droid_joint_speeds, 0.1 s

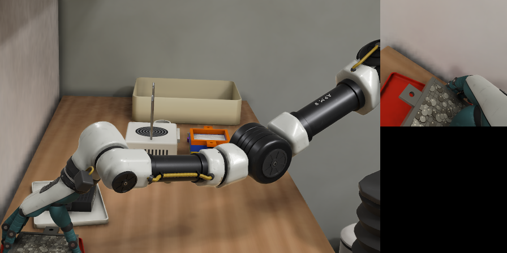R joints 62 14 41 -12 -66 36, 697 -433 60, 3 2 -100, 73 -68 1, 96, tips 15 -15 122, 21 107 123, 4 107 124, -13 106 122, -28 102 104. Torso joints 297. Base. Camera 1219 470 623, -66 -68 -30, -73 68 5

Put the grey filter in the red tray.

[-0.03, 0.00, -0.05, 0.00, 0.08, 0.02, 0.04, 0.000, 0.000, 0.000, 0.000, 0.000, 0.000, 0.000, 0.000, 0.000, 0.000, 0.000, 0.000, 0.000, 0.000, 0.000, 0.000, 0.000, 0.000, 0.00]
